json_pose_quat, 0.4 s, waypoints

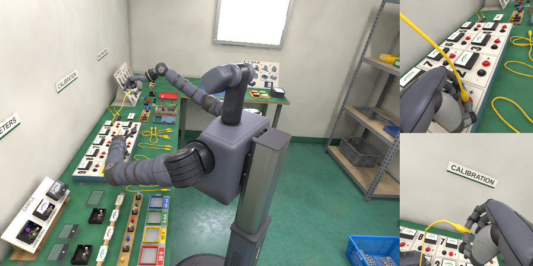R 725 -106 382, 13 43 -89, 85 42 33, 0, tips 17 36 105, 19 56 107, 6 45 63, -10 43 56, -22 42 51. L 695 -38 50, -2 -44 -90, -99 11 -3, 7, tips 19 -31 107, 18 -62 107, 6 -44 66, -10 -41 58, -22 -40 53. Base. Camera -320 741 902, 48 -73 -49, -80 -59 9
{"right": {"position": [0.725, -0.106, 0.382], "rotation": [0.053, -0.489, -0.841, -0.227], "gripper": 0.000, "thumb": [0.017, 0.036, 0.105], "index": [0.019, 0.056, 0.107], "middle": [0.006, 0.045, 0.063], "ring": [-0.010, 0.043, 0.056], "little": [-0.022, 0.042, 0.051]}, "left": {"position": [0.695, -0.038, 0.050], "rotation": [0.159, 0.647, -0.728, 0.163], "gripper": 0.007, "thumb": [0.019, -0.031, 0.107], "index": [0.018, -0.062, 0.107], "middle": [0.006, -0.044, 0.066], "ring": [-0.010, -0.041, 0.058], "little": [-0.022, -0.040, 0.053]}, "base": [0.000, 0.000, 0.000]}

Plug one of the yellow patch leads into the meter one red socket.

{"right": {"thumb": [0.019, 0.052, 0.098], "index": [0.024, 0.036, 0.089], "middle": [0.006, 0.044, 0.063]}, "left": {"position": [0.696, -0.035, 0.077], "rotation": [0.107, 0.655, -0.741, 0.101], "gripper": 0.008, "thumb": [0.018, -0.031, 0.106], "index": [0.018, -0.061, 0.107], "middle": [0.006, -0.044, 0.073], "ring": [-0.010, -0.041, 0.065], "little": [-0.021, -0.039, 0.057]}}
